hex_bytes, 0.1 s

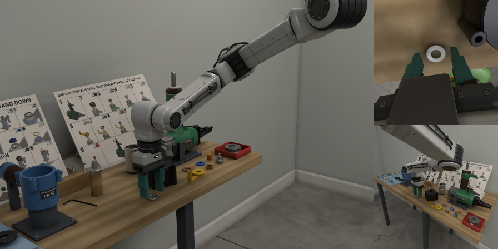R -115 529 1154, 0 100 0, 66 0 75, 50. Camera 555, -1 28 96, 100 3 0

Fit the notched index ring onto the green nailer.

7FE7FE828800800800789
